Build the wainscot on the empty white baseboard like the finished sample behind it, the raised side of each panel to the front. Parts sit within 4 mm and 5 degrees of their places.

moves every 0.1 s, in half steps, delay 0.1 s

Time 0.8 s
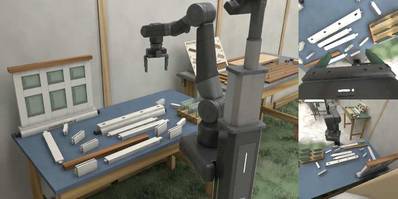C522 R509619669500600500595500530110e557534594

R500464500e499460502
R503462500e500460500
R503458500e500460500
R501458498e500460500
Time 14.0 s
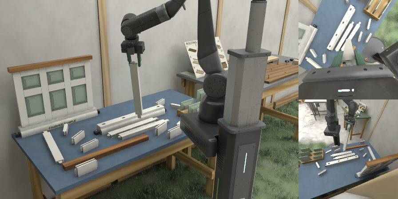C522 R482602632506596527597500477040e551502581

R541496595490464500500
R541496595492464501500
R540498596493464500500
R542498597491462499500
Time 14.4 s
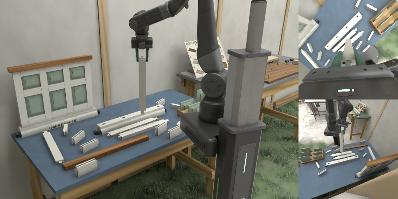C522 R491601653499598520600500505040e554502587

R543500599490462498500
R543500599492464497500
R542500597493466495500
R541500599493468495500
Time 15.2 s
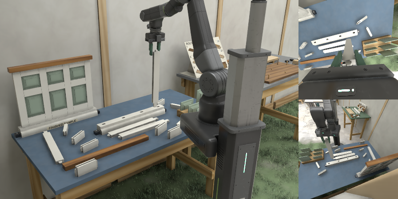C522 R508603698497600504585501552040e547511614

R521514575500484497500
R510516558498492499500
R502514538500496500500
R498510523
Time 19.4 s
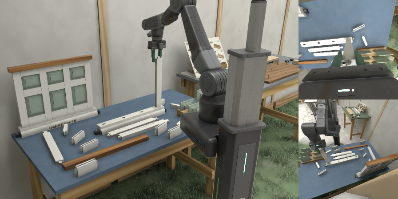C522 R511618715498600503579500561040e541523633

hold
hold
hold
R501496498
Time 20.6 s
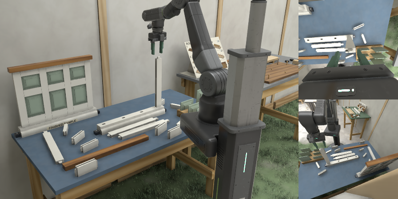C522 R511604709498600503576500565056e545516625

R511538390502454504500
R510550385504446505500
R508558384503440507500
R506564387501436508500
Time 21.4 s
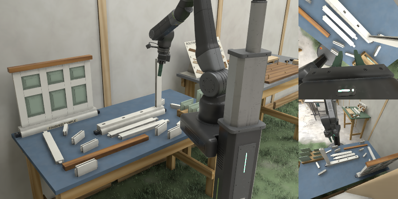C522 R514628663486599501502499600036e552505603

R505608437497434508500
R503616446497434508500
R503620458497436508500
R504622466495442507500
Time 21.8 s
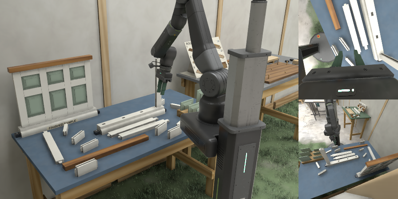C522 R515652649482598491453500588036e541512613

R504614476497450505500
R504602483497460505500
R502582490498472503500
R502562494499482502500
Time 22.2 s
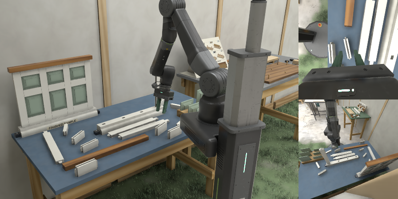C522 R515677643484597481424500565036e526530632

R502542497499490502500
R501526498
R503512500
hold
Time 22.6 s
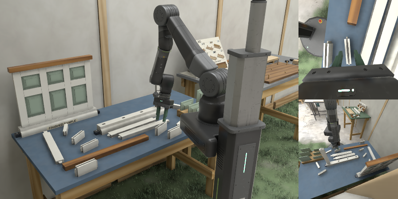C522 R515688643485596478418500558036e521539639

hold
hold
R501514496
R500532493
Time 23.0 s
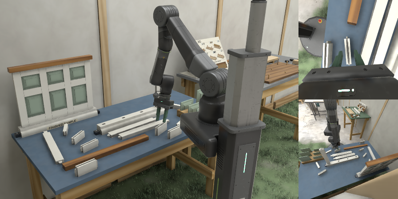C522 R516689643485596479418500558036e521540639

R502546494
R502550497
R501542498
R501528498
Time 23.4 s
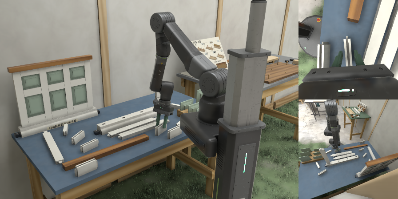C522 R516699642485596478418500558036e517548644

R501512498
hold
hold
R501498498500500500465
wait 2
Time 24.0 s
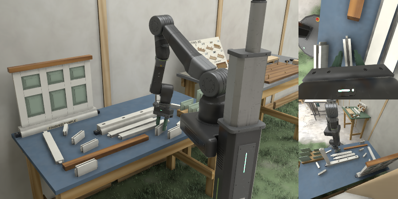C522 R515702642485596479418500558036e515552646

hold
hold
hold
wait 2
R502484501
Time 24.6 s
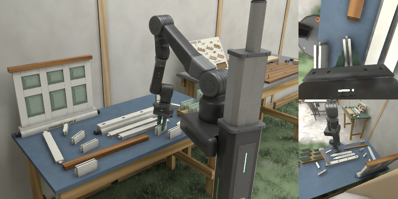C522 R515702642485596479418500558020e515552646

R502466501500502500500
R501448506500518500500
R498436513500534500500
R499426519500548500500
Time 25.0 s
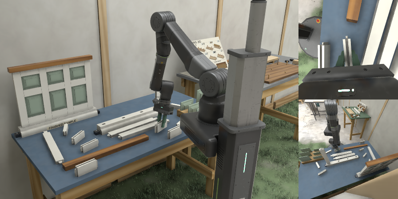C522 R515695642484597480422500562020e518546643

R498424523500558500500
R497426525500562500500
R498432528500564500500
R498436528500564500500
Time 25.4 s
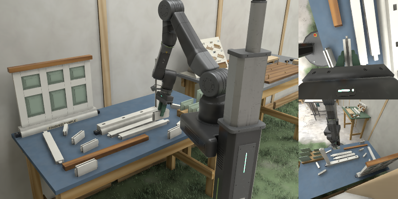C522 R515679648477597488454500589020e528531634

R498438528500564500500
R499440526500566500500
R499442526500566500500
R499444526500564500500
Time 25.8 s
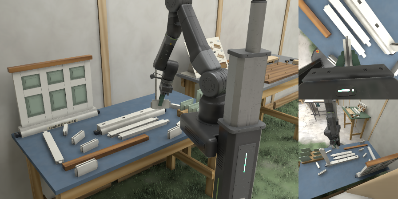C522 R514666654474597500502500600020e535520624

R502444526500566500500
R502446526500566500500
R501446527500566500500
R503448527500566500500
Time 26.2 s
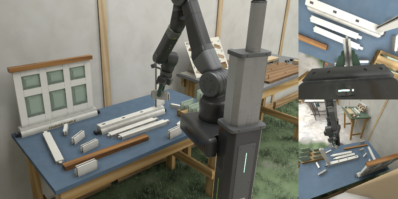C522 R514653660477597512549500587020e540513614

R504448525500566500500
R502446526502566501500
R502446526502566501500
R503446527500566500500
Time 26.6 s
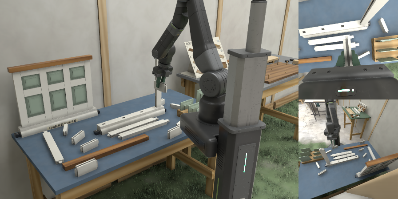C522 R514642666486597522585500553020e545508607

R502446528500566500500
R501446527500566500500
R501444527500566500500
R501444530500566500500
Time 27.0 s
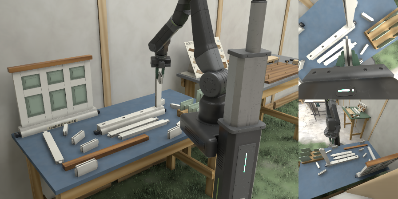C522 R514630672498597526600500506020e548506602

R500442532502566501500
R496440534502564501500
R494440537500562500500
R490444539500558500500
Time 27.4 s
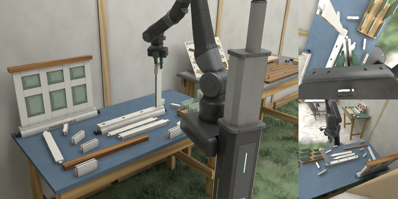C522 R514617679510596524591501457020e548506602

R487448540500552500500
R485458536500540500500
R484472533500528500500
R484484526500514500500
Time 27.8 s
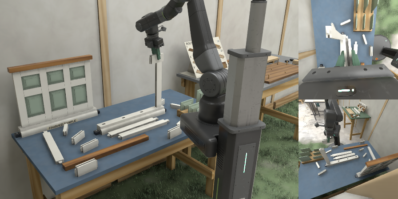C522 R511606688519597518567500426020e544509608

R487492518
R494496508
R502496501502500501500
R503498500
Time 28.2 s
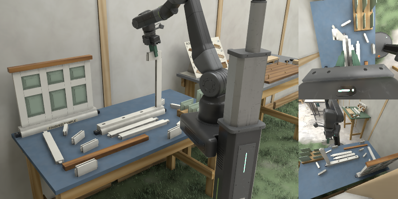C522 R508604692520597516563500422020e542511611

hold
hold
hold
hold
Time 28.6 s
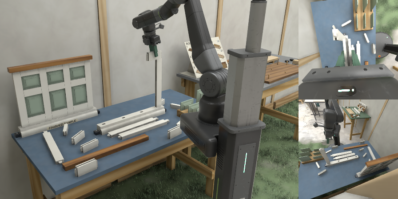C522 R508604693520597517563501422020e542511611

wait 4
R495498507
R487498518
R482500526
R479500530
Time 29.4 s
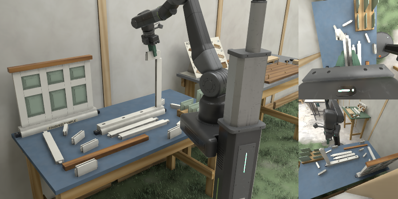C522 R506604695520597517563501422020e540512613

R480500525
R485502519
R492500511
R498500506
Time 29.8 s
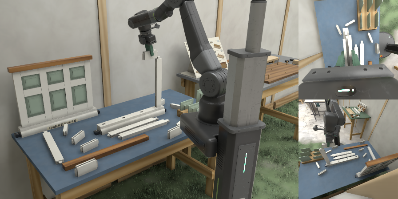C522 R501605701520597517562501422020e536516617

R502502501
R501508498
R501510498
R501512498
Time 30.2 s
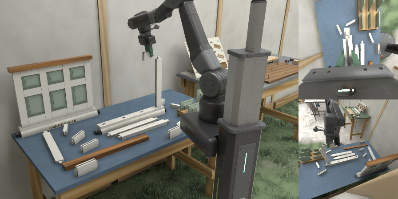C522 R501606701520597517563501422020e535517618

R504514498
R504518498
R501532498
R501548498
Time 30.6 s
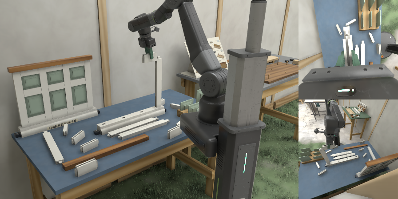C522 R501610701520597517562501422020e535517619

R501564498
R501578498
R501592498
R501600498
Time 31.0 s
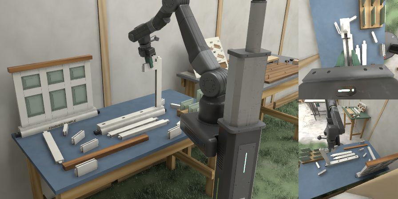C522 R501626701520597517562501422020e531521623

R503602500
R504602498
R502604497
R501604498
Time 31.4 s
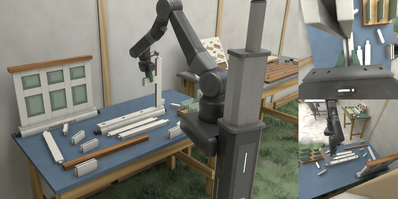C522 R501649701520597517562501422020e524530631

R501604498
R501600498
R501592498
R503580500
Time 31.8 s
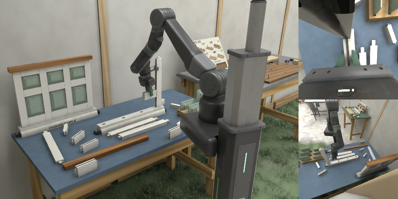C522 R501673701520597517562500422020e517543639

R504564501
R504548501
R504530501
R504518501
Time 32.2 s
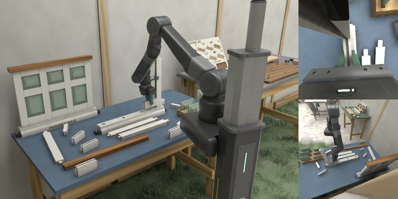C522 R501686702520597517563501422020e513553644

R503512500
R503510500
R503506500
R503504500
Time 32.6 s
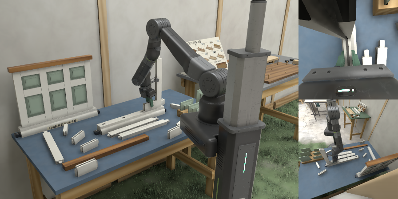C522 R501689702520597517563501422020e512556645

hold
hold
R503502500500500500515
hold
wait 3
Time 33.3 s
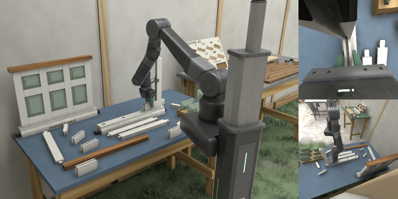C522 R501690702520597517563500422035e512557646

hold
R501488498
R501476498
R504458498
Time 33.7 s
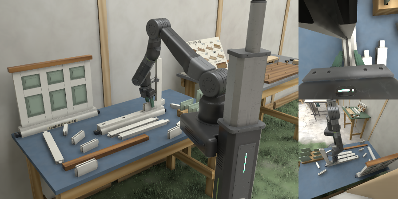C522 R501688702520597517563501422035e512556645

R506442495
R517438480500500500497
R533448460
R550460440
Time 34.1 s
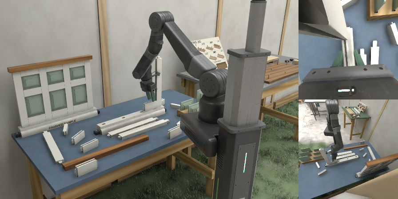C522 R504677699520597517563501422035e515547641

R560472425
R568478423
R575482431
R585484452
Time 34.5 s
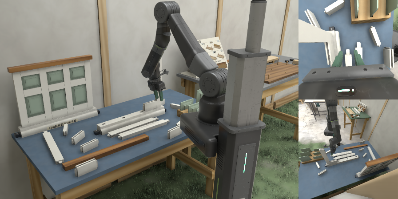C522 R517671683520597517563501422033e522535634

R594484480
R601484509
R599484533
R594484551
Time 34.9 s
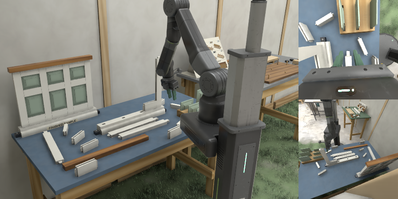C522 R538668681520597517563501422032e533528634

R590484560
R583484566
R580484571
R577486575
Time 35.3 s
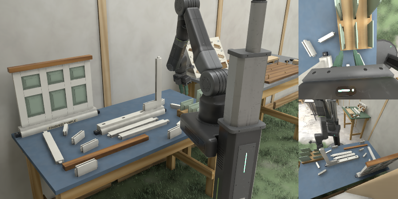C522 R557664695519597516563501422032e547527641

R577488575
R575488574500502500500
R574488576
R572492575
